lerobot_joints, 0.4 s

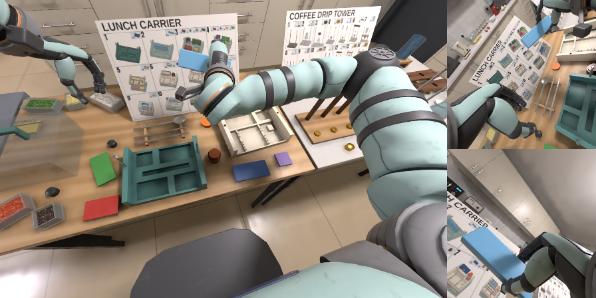R joints 90 52 -78 122 51 -134 157, 598 -136 240, 74 -14 -65, 59 -31 74, 38, tips 12 1 104, 13 52 105, 3 52 105. L joints 95 68 -59 107 119 -96 65, 525 153 245, -23 5 -97, -87 44 23, 33, tips 12 -16 105, 18 -62 106, 4 -63 105. Torso joints 170. Base. Camera 183 -22 508, 47 -19 -86, -28 -96 6
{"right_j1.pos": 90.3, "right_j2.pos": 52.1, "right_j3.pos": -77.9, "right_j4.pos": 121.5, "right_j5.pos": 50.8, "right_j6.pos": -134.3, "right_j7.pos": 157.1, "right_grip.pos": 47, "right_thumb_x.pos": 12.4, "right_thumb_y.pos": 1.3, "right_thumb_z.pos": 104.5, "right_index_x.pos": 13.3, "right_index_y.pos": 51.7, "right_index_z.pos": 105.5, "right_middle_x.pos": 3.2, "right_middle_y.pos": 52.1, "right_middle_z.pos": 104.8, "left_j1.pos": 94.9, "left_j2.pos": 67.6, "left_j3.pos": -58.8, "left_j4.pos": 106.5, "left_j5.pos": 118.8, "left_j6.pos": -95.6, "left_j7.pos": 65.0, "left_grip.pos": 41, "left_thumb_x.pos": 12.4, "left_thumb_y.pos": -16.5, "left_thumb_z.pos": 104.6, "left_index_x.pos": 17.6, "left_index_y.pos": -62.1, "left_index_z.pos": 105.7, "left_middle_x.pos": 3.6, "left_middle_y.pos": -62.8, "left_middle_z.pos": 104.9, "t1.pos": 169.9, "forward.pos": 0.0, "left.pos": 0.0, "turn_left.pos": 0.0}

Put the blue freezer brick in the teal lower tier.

{"right_j1.pos": 91.6, "right_j2.pos": 44.5, "right_j3.pos": -82.3, "right_j4.pos": 122.7, "right_j5.pos": 34.5, "right_j6.pos": -129.2, "right_j7.pos": 147.1, "right_grip.pos": 29, "right_thumb_x.pos": 14.2, "right_thumb_y.pos": 31.8, "right_thumb_z.pos": 101.5, "right_index_x.pos": 16.3, "right_index_y.pos": 32.0, "right_index_z.pos": 97.6, "right_middle_x.pos": 3.8, "right_middle_y.pos": 44.2, "right_middle_z.pos": 101.5, "left_j1.pos": 109.9, "left_j2.pos": 46.6, "left_j3.pos": -69.8, "left_j4.pos": 80.8, "left_j5.pos": 126.3, "left_j6.pos": -107.2, "left_j7.pos": 82.1, "left_grip.pos": 42, "left_thumb_x.pos": 12.4, "left_thumb_y.pos": -16.2, "left_thumb_z.pos": 104.6, "left_index_x.pos": 17.6, "left_index_y.pos": -62.3, "left_index_z.pos": 105.7, "left_middle_x.pos": 3.6, "left_middle_y.pos": -62.8, "left_middle_z.pos": 104.9, "t1.pos": 168.6, "forward.pos": 0.0, "left.pos": -0.1, "turn_left.pos": 0.0}
